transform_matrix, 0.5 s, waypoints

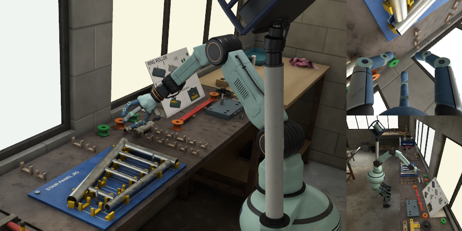R 645 -88 940, 58 44 -69, 52 45 72, 55, tips 0 -36 147, 30 17 147, -31 18 146. Base. Camera -382 1378 1707, 45 -81 -38, -86 -51 7
matrix: -0.628 0.519 0.580 0.645 0.777 0.453 0.436 -0.088 -0.036 0.725 -0.688 0.940; gripper: 0.055; thumb: 0.000 -0.036 0.147; index: 0.030 0.017 0.147; middle: -0.031 0.018 0.146
base: 0.000 0.000 0.000

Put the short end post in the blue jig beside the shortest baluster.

matrix: -0.303 0.719 0.626 0.646 0.953 0.245 0.181 -0.167 -0.023 0.651 -0.759 0.939; thumb: 0.000 -0.035 0.147; index: 0.031 0.018 0.146
